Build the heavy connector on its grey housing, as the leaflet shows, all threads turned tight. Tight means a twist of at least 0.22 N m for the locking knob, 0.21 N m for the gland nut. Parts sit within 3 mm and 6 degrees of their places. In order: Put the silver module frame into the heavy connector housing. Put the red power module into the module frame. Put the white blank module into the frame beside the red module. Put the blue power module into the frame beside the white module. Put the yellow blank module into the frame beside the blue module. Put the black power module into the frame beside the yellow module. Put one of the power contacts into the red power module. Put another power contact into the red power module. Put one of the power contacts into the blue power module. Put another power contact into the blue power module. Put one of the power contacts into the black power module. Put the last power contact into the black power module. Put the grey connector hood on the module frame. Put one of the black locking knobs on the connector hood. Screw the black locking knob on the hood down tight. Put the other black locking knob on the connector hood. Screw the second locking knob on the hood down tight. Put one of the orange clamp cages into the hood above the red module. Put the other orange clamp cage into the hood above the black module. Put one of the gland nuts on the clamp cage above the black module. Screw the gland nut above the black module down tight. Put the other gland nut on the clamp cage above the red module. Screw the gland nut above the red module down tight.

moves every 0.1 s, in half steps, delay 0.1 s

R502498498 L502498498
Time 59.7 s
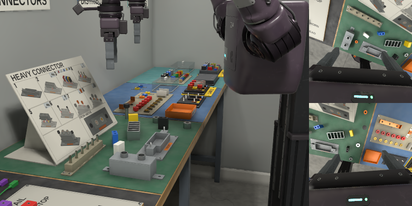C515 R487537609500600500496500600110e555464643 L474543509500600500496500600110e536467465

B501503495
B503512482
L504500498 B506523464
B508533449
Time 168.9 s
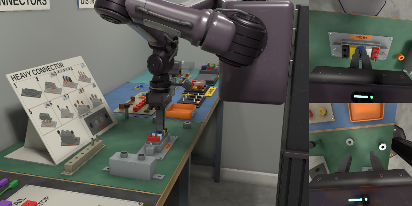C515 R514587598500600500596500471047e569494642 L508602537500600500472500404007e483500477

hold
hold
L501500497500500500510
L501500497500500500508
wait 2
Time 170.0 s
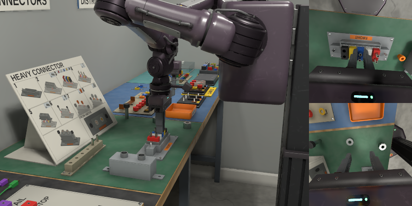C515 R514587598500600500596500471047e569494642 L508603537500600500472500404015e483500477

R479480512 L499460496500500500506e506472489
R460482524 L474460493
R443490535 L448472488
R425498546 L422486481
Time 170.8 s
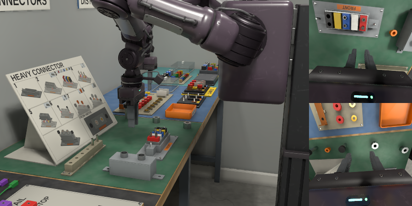C515 R489585614501600500596499471047e557491637 L483596532501600500472500404021e484495465

R462504525 L407512476
R476502516 L415510479e498506501
R488502507 L427510483e498504507
R496500501 L443508485501500502500
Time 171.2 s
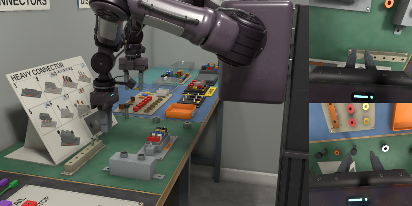C515 R481587619500600500596500472047e551492634 L463599527501600500472500404021e483497463

L459506488
L474502493
L487502494
L496500495
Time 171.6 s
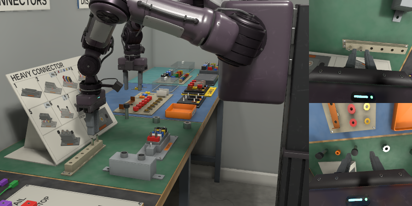C515 R481587619500600500596500472047e551492634 L455600526500600500472500404021e483498464

hold
hold
hold
L502510499
L500522500
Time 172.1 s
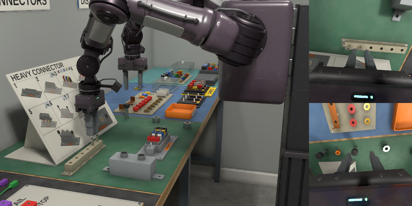C515 R481587619500600500596500471047e551492634 L454600525500600500472500404021e483498464

L502528499
L502528499
L501520497
L501508497
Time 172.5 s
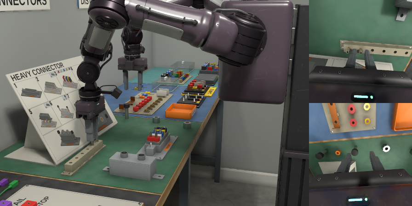C515 R481587619500600500596500471047e551492634 L454606526500600500472500404021e482501465

L504502499
hold
hold
L501498497500500500479
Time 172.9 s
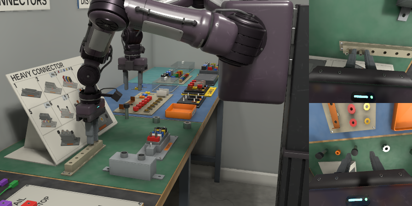C515 R481587619500600500596500471047e551492634 L454607526500600500472500404021e482502465

hold
hold
hold
hold
hold
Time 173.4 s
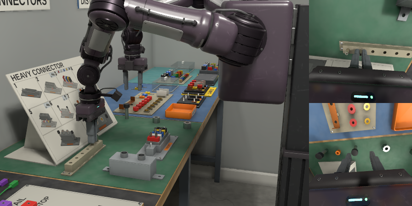C515 R481587619500600500596500471047e551492634 L454607526500600500472500404007e482502465

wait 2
L501488497
L501474497
L502462499
L506458500
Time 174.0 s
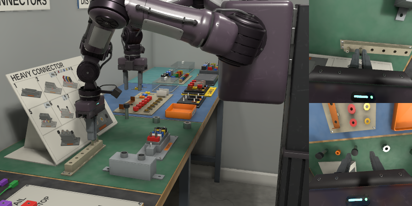C515 R481587619500600500596500471047e551492634 L454604526500600500472500404007e482501465

L530464510
L557472521
L579476532e505484513
L592480538e505484519
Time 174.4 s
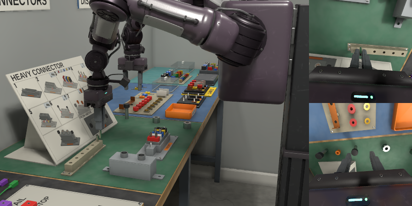C515 R481587619500600500596500471047e551492634 L465596530500600500472500404007e484496464

L599482541
L600486543
L599490541
L597492540
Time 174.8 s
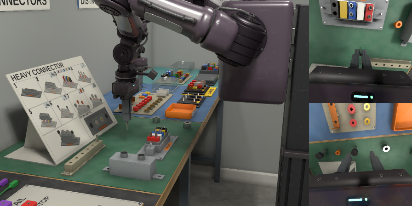C515 R481587619500600500596500471047e551492634 L484593539500600500472499404007e484494470

L586494535
L575496529
L560498522e507498536
L545500517
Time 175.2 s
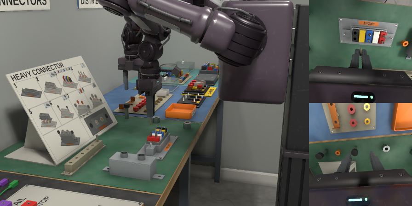C515 R481587619500600500596500471047e551492634 L502592547500600499472499404007e485495479

L528504511
L515506505
hold
L503500497
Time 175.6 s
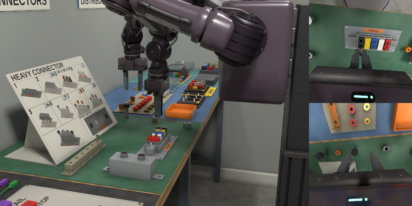C515 R481587619500600500596500471047e550492634 L507593549500600499472499404007e486495484

hold
hold
L501504497
L501510497
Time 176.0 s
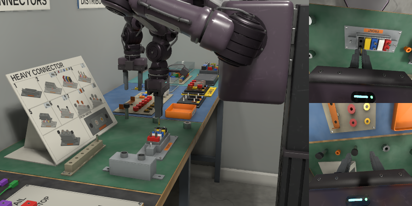C515 R481587619500600500596500471047e551492634 L507594549500600500472500404007e486495484

L501512497
L501510497
L501510497
L501508497
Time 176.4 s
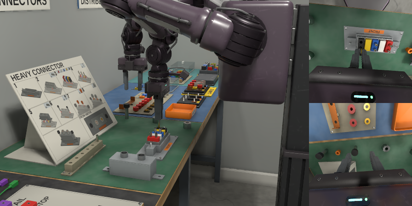C515 R481587619500600500596500471047e551492634 L507596549500600500472500404007e486496485

L501504497
hold
hold
L503510497
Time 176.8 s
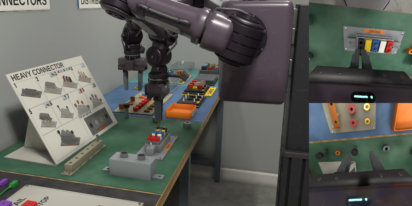C515 R481587619500600500596500471047e551492634 L507597549500600500472500404007e486497485

L503520497
L501524497
L499522498502500499500
L501516497
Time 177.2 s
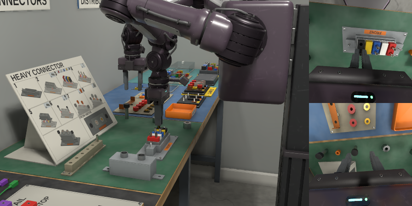C515 R481587619500600500596500471047e551492634 L507602549500600500472500404007e485500486

L501508497
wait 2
L501500497500500500510
L501500497500500500508
hold
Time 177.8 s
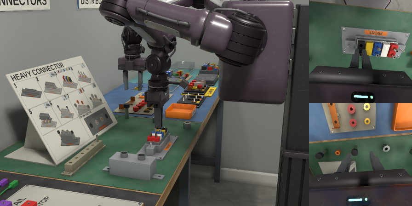C515 R481587619500600500596500471047e551492634 L507603549501600500472500404007e485501486

hold
hold
hold
hold
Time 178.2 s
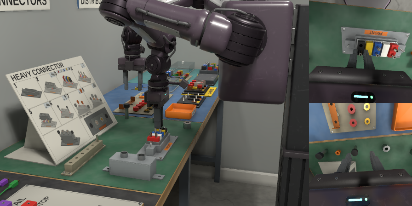C515 R481587619500600500596500471047e551492634 L507603549501600500472500404015e485501486

hold
hold
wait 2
L502478499
L499460496500500500506
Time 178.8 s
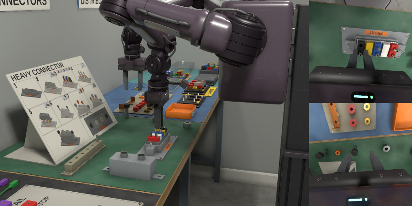C515 R481587619500600500596500471047e551492634 L507603549501600500472500404015e485500486

L479462489
L453472484
L429484476e496486463
L414496471e496490463
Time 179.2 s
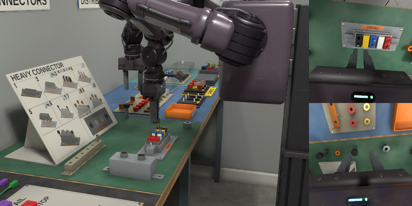C515 R481587619500600500596500471047e551492634 L502596548501600500472500404020e485497482

L407504469
L407508469501500502500
L409510470
L413512469
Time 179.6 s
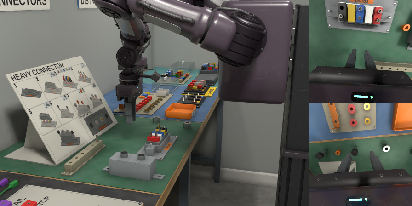C515 R481587619500600500596500471047e551492634 L481596542501600500472500404021e484496473

L421512472
L431510477
L446506482
L460504485
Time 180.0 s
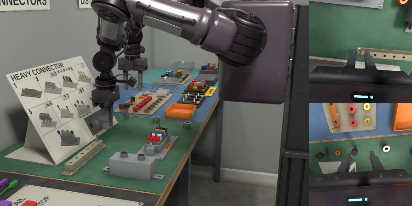C515 R481587619500600500596500471047e551492634 L463599536500600500472500404021e483498470

L477504490
L489502494
L496500495
hold
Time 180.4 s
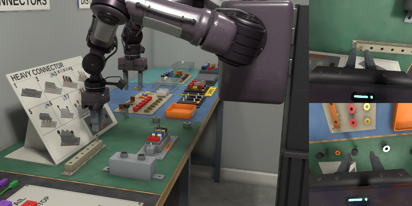C515 R481587619500600500596500471047e551492634 L457600534500600500472500404021e483499470

hold
hold
L502510499
L502522499
L501528497
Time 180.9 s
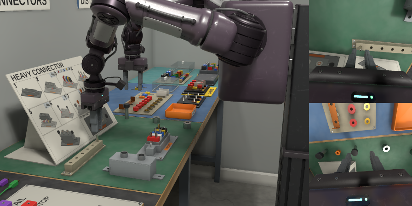C515 R481587619500600500596500471047e551492634 L457601534500600500472500404021e482500471

L501526497e498512511
L503520497
L503508497
L502502499
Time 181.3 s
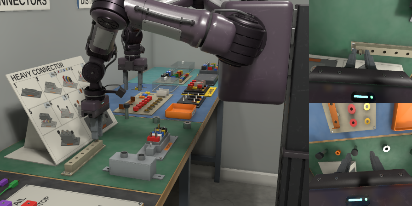C515 R481587619500600500596500471047e551493634 L457607534500600500472500404021e482502472

hold
L501498497500500500479
hold
hold
hold
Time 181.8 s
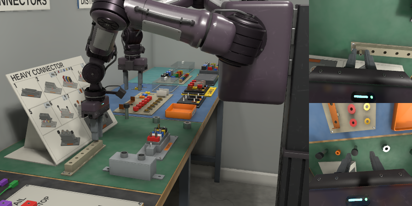C515 R481587619500600500596500471047e551493634 L457607534500600500472500404018e482502472

hold
hold
hold
hold
L503488497
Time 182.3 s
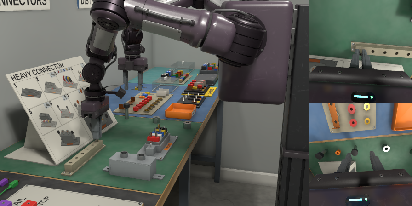C515 R481587619500600500596500471047e551493634 L457607534500600500472500404007e482502472

L503474497
L502464499
L506458500
L529456504
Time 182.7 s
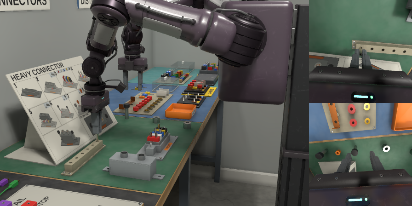C515 R481587619500600500596500471047e551493634 L457600534500600500472500404007e483498471

L557460510
L582464518
L598464522
L605468524e508480516
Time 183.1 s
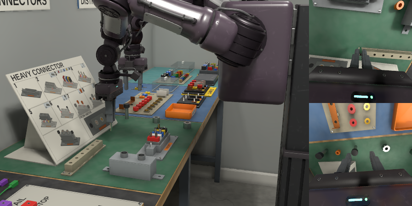C515 R481587619500600500596500471047e551493634 L471593538500600500472500404007e484495469

L606474526e509482524
L608480525
L605486524
L593496520
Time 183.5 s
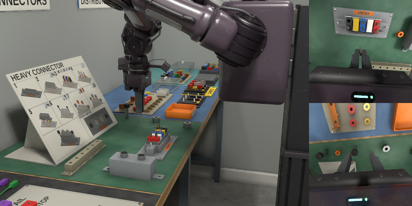C515 R481587619500600500596500471047e551493634 L494588544499600500472500404007e486491474

L581506516
L560518511
L539526507
L520522503
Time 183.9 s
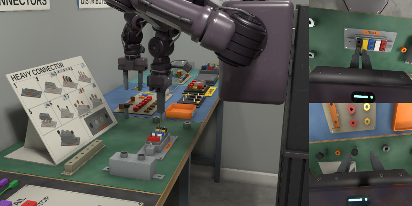C515 R481587619500600500596500471047e551493634 L510590548500600500472500404007e487493482

L508514499
hold
L501502497
hold
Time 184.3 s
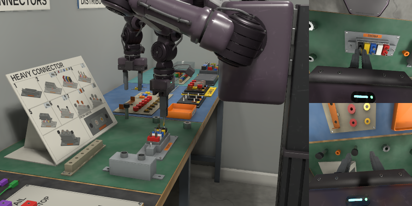C515 R481587619500600500596500472047e551493634 L511593548500600500472500404007e486495484

hold
L501504497
L501510497
L501512497
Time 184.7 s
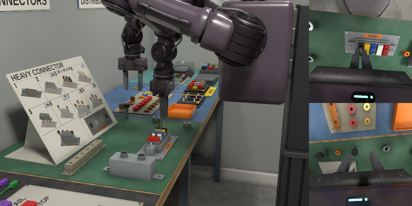C515 R481587619500600500596500471047e551493634 L511594548500600500472500404007e486495485

L501510497
L501508497
L501508497
hold
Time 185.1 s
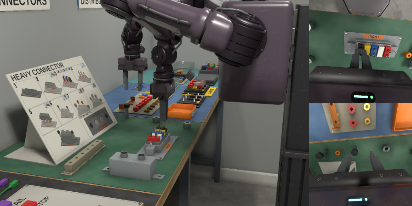C515 R481587619500600500596500471047e551493634 L511596548500600500472500404007e486497485

hold
hold
L501510497e500502504
L501520497e498508507
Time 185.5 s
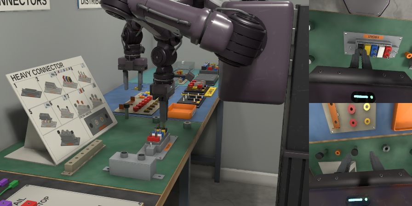C515 R481587619500600500596500471047e551493634 L511597548500600500472500404007e486497485

L502524499e499510509
L504522499e496516506
L503516497e497512503
L501508497
